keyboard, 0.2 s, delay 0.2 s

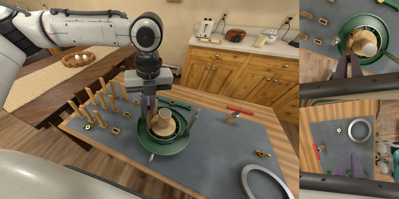R 406 208 118, 0 100 0, -62 0 -79, 12. L -4 315 245, 0 100 0, 99 0 12, 10. Base. Head 17 46. Camera 521, 0 72 70, 100 0 0

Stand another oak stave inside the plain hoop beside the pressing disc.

L> f4 w1 x10
